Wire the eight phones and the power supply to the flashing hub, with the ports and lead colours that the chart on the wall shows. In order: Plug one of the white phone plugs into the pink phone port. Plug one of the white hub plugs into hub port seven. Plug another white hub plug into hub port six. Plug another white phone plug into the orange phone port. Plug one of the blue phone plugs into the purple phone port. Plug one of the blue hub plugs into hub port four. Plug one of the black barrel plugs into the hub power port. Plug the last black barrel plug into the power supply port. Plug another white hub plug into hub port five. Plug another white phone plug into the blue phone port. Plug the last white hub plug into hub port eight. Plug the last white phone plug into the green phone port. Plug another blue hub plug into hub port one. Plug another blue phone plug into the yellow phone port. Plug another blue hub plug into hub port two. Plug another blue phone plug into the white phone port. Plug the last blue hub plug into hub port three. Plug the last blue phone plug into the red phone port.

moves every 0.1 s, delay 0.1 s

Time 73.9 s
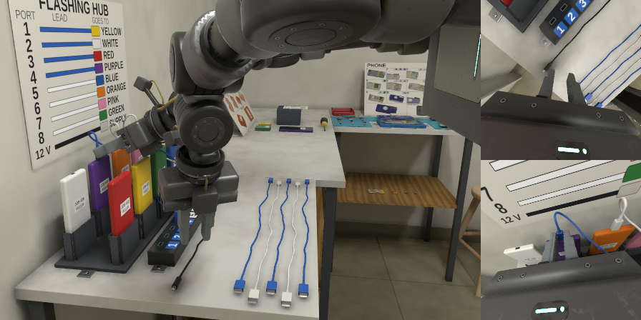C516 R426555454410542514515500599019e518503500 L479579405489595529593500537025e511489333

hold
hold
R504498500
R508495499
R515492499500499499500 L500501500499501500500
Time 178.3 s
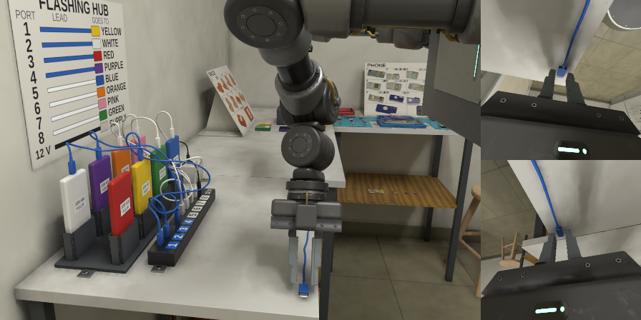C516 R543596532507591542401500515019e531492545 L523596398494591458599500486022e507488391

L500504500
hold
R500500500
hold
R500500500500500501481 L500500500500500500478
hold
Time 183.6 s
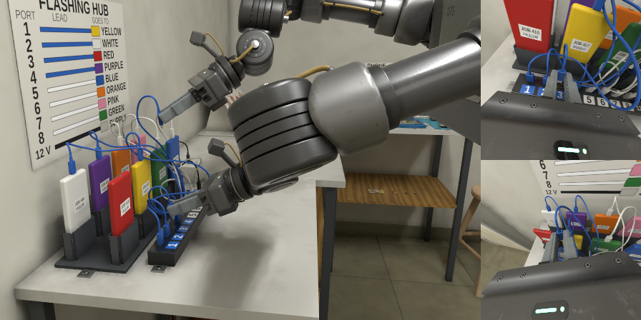C516 R460537449418554480476500597011e523477522 L464581441410542514515500599015e510526362

hold
L500499500
R500499500 L499501502
L498503504
L498506506
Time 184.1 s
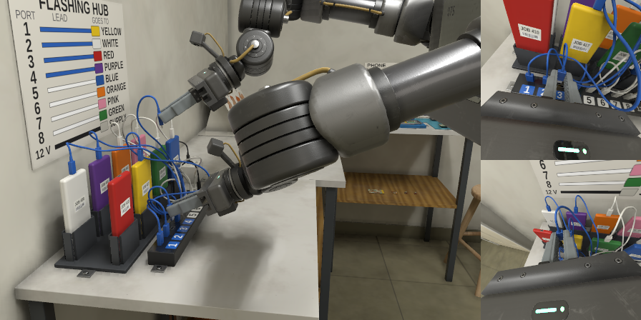C516 R460537449418554480476500597011e523477522 L464581441411542514515500599015e510527362

L498508506
L498509505
L499508502
L501507501
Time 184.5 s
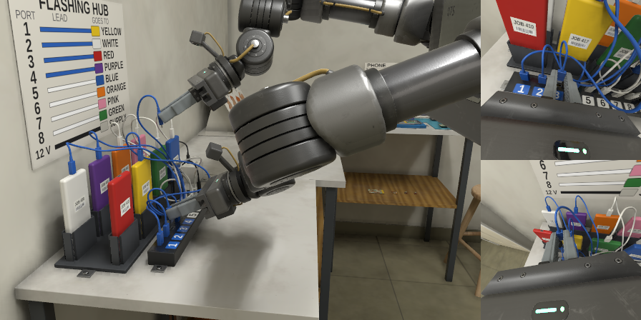C516 R460537449418554480476500597011e523477522 L463584443411542514515500599015e510527366

L502506500
L501505500
L500503500
L500503500
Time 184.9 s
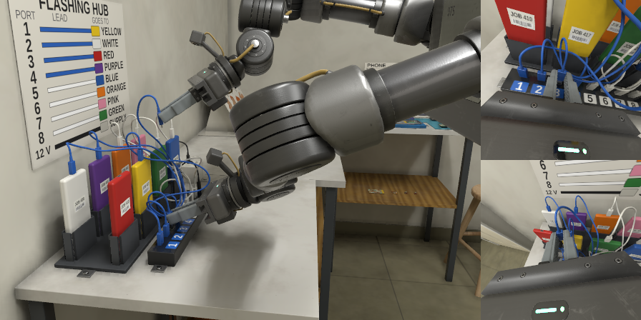C516 R460537449418554480476500597011e523477522 L463586444411542514515500599015e510527367

hold
hold
hold
hold
hold
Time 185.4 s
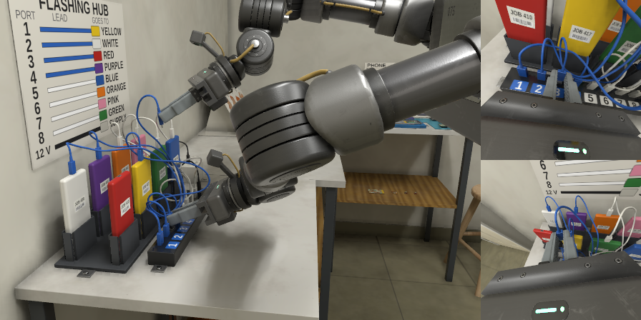C516 R460537449418554480476500597011e523477522 L463587444410542514515500599015e510527367

L500501500500500500507
hold
L501501500
L502501500
L503501500500500499507
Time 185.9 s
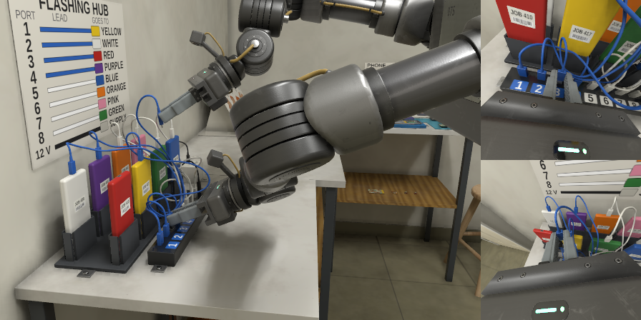C516 R460537449418554480476500597011e523477522 L463587444410542514515499599015e510527367

hold
L504501500
hold
L503501500
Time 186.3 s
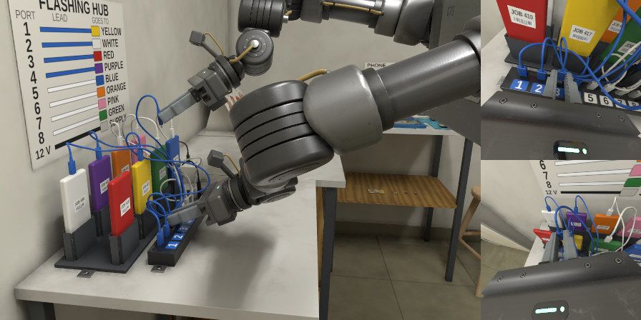C516 R460537449418554480476500597011e523477522 L463587444410542514515499599016e510527367

hold
hold
L502500500500500502490
L501499500501500505500
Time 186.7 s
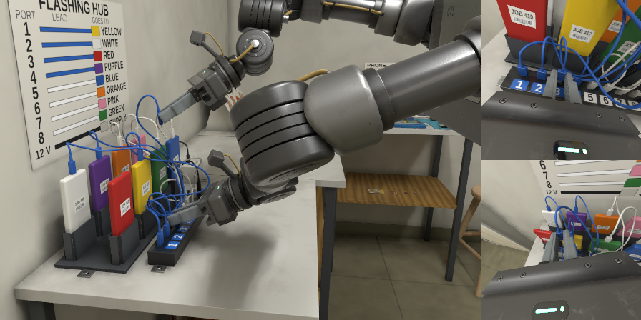C516 R460537449418554480476500597011e523477522 L463587444410542514515499599015e510527367

L500499500501500507500
L500499500501500506500
L500501500501500504500
L499503500
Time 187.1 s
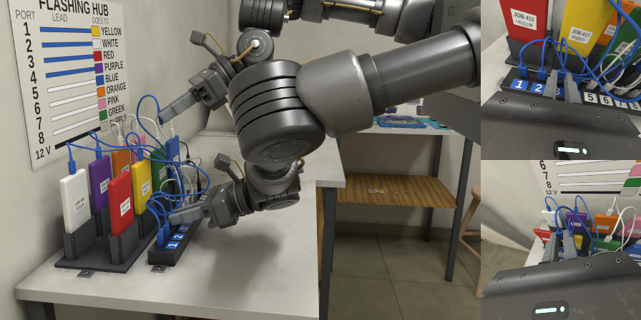C516 R460537449418554480476500597011e523477522 L464587444407534514515499599015e509522372

L499506500
L499508500
L499511500
L499512501
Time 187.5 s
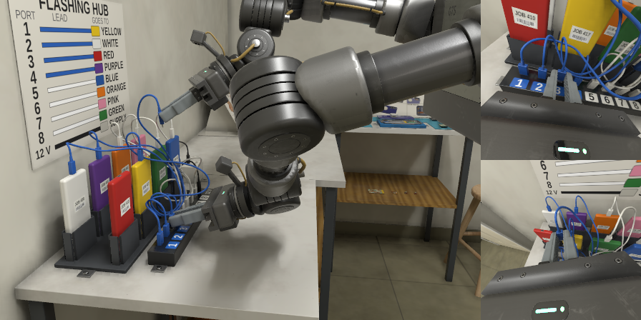C516 R460537448418553480476500597011e523477522 L464587443407533514515499599015e508522375

L499511501
hold
L499504500
L499501500
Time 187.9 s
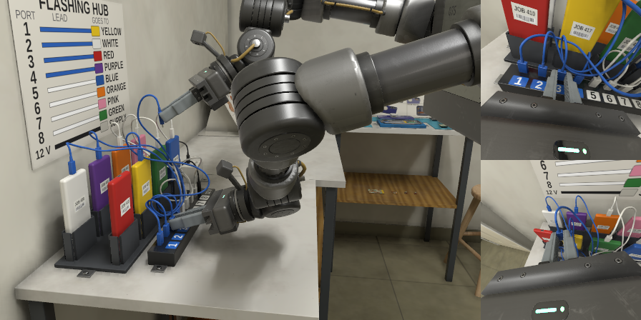C516 R460537448418553480476500597011e523477522 L464589443406532514515499599015e509522376

hold
hold
hold
L500499501
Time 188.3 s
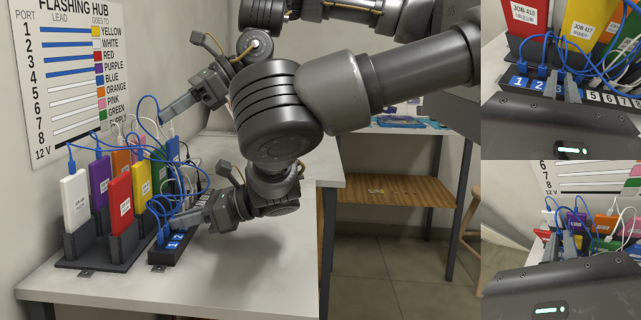C516 R460537449418554480476500597011e523477522 L464589443407533514515499599015e509522375

L500498501499500501500
L500497501
hold
hold
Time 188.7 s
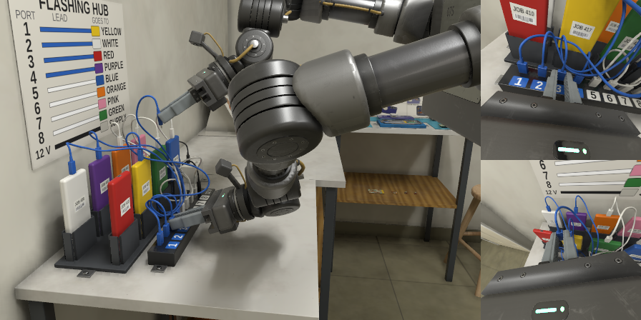C516 R459537449418554480476500597011e523477522 L464589443407533514515500599015e509522375

L500498500501500501510
R501500500
hold
L501501500
